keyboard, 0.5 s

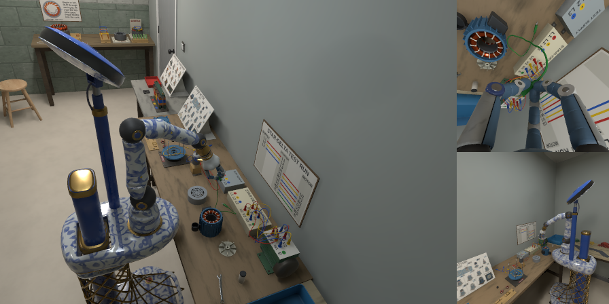R 69 999 1144, 47 88 8, 74 -44 51, 4, tips 0 -13 145, 6 6 143, -5 6 143. Base. Camera 1302, 7 59 80, 99 -11 0

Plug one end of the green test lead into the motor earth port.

> d1 r62 s3 i26 e25 l3 z10
